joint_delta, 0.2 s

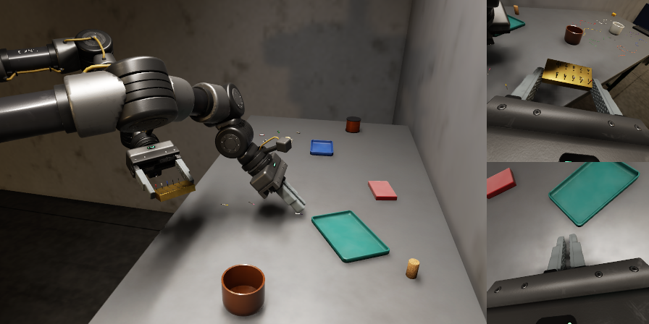R joints 97 9 -123 56 -68 -21 2, 765 -289 25, 52 -47 -71, -67 -75 0, 8. L joints 95 8 -124 99 13 -7 -87, 508 -172 83, 13 -93 -34, -99 -13 0, 80. Torso joints 655. Camera 333 -880 472, 40 81 -42, 89 -45 -1

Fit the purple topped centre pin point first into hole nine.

R494501497493510498494501 L499501500502503499498490
